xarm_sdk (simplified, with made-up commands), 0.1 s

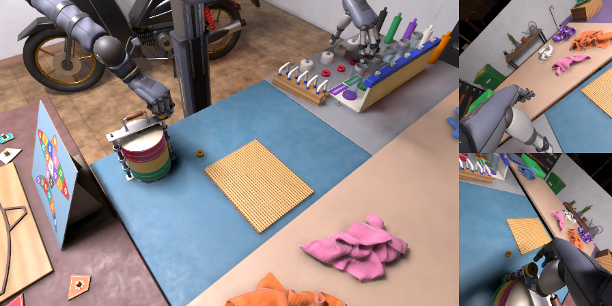R 391 -374 229, 0 0 -100, 78 62 0, 21, tips 16 22 124, 15 72 125, 7 44 74, -10 42 64, -22 39 59. L 630 126 393, 0 0 -100, -100 0 0, 96, tips 15 12 123, 21 -106 124, 4 -106 125, -13 -107 122, -28 -104 102. Base. Camera 1056 -576 818, -53 37 -76, 56 83 1
right.set_servo_cartesian([391.3, -373.6, 229.0, -180.0, 0.0, 128.6])
right.set_gripper_position(185)
right.move_thumb(15.7, 21.9, 124.0)
right.move_index(14.9, 71.9, 125.0)
right.move_middle(6.6, 43.8, 73.8)
right.move_ring(-9.6, 41.6, 64.0)
right.move_little(-21.6, 38.7, 58.7)
left.set_servo_cartesian([629.8, 126.4, 392.8, 180.0, 0.0, -90.0])
left.set_gripper_position(850)
left.move_thumb(15.1, 12.0, 123.1)
left.move_index(21.1, -105.7, 124.2)
left.move_middle(4.0, -106.2, 125.3)
left.move_ring(-12.5, -106.9, 121.6)
left.move_little(-28.1, -104.4, 102.2)
base.move(0.0, 0.0, 0.0)

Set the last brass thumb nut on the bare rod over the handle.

right.set_servo_cartesian([391.5, -373.7, 250.8, -180.0, 0.0, 128.6])
right.set_gripper_position(235)
right.move_thumb(15.0, 18.0, 124.0)
right.move_index(15.0, 75.5, 124.9)
right.move_middle(6.6, 44.2, 73.5)
right.move_ring(-9.6, 41.2, 65.1)
right.move_little(-20.8, 38.6, 59.8)
left.set_servo_cartesian([629.7, 126.4, 392.9, 180.0, 0.0, -90.0])
